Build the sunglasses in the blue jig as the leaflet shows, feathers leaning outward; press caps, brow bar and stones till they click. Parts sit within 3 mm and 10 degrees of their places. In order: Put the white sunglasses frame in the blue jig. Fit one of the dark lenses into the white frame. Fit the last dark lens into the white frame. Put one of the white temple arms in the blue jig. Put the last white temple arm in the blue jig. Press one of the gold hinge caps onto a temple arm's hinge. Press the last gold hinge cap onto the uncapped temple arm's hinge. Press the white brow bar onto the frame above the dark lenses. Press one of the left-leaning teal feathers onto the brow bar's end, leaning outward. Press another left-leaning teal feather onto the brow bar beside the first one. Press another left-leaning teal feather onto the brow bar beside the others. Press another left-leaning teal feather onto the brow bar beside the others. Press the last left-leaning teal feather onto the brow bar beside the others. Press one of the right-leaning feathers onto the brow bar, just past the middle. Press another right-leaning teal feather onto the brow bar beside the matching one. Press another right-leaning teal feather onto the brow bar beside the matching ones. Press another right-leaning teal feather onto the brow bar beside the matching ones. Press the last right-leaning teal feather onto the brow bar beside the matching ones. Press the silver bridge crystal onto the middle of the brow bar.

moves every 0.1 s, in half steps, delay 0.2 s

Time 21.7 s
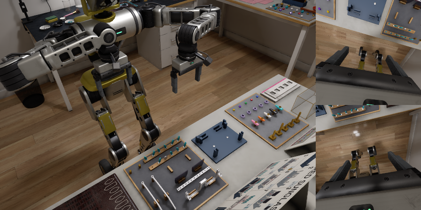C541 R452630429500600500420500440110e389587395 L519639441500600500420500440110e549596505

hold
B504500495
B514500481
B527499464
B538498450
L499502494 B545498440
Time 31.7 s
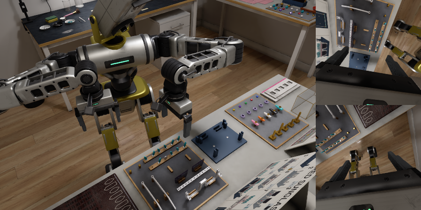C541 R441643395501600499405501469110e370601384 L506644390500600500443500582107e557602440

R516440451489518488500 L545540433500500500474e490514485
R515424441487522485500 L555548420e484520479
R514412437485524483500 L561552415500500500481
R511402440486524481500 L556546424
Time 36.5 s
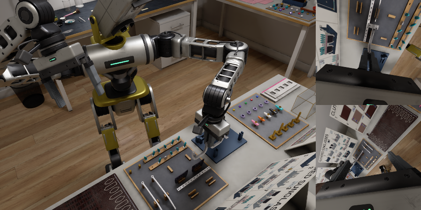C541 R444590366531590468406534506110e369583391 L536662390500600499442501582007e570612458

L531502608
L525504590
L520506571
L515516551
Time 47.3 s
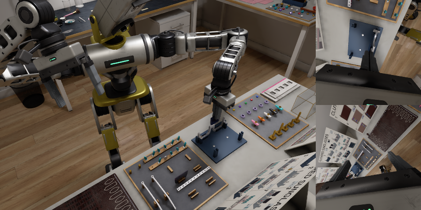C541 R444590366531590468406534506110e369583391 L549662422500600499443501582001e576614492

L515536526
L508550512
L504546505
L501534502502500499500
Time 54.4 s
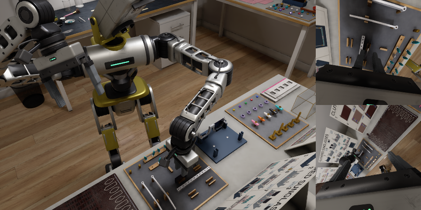C541 R444590366530590468406534506110e370584391 L509679368500600500442500582024e548617429

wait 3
L501516502500500500497
L501532502500500500489
L500534500
L500526500
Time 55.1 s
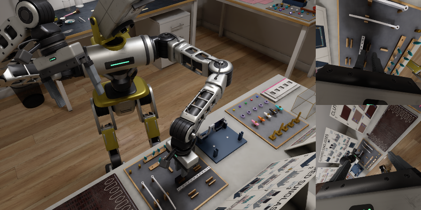C541 R444590366530590468406534506110e370584391 L509682369500600500442500582013e548619429

L498516501
hold
hold
L500500500500500500487
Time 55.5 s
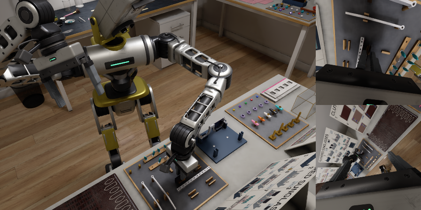C541 R444590366530590468406534506110e370584391 L509686369500600500442500582013e547621429

hold
hold
hold
hold
hold
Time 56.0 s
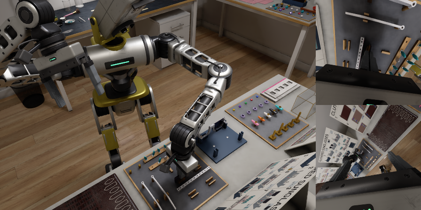C541 R444590366530590468406534506110e370584391 L509686369500600500442500582001e547621429

L500480500
L500460500
L503446503
L504446507
L506448510
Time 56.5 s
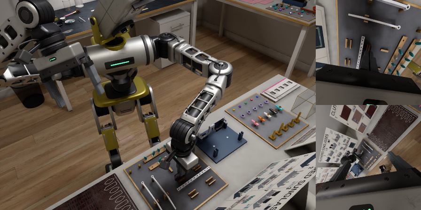C541 R444590366530590468406534506110e370584391 L509678369500600500442500582001e548618429

L510452518e515472514
L513458523e520474520
L517466528e523480523
L519474534
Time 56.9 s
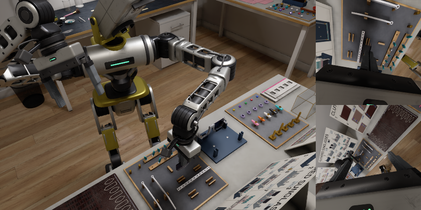C541 R444590366531590468406534506110e370584391 L511668372500600499442501582001e552612433

L520478538
L525484544
L529490551
L537494563
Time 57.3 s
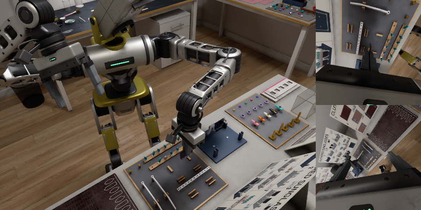C541 R444590366531590468406534506110e370584391 L516663381500600499443501582001e558610440

L543498576
L551500591
L556500600
L552500595503502500500
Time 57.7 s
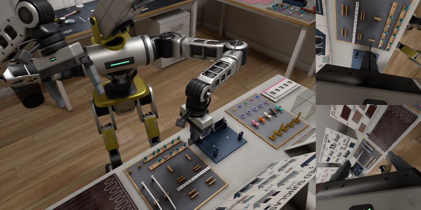C541 R444590366531590468406534506110e370584391 L525662397500600499442501582001e568611456

L546502582
L536510562
L525520544
L514536525
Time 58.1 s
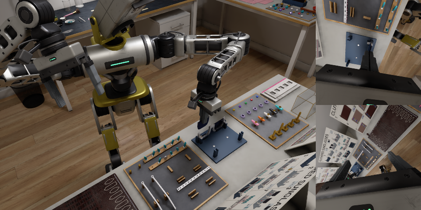C541 R444590366531590468406534506110e370584391 L535663415500600500443500582001e575613476

L508548512500500500500e502508517
L502546506
L501534502
L500520500
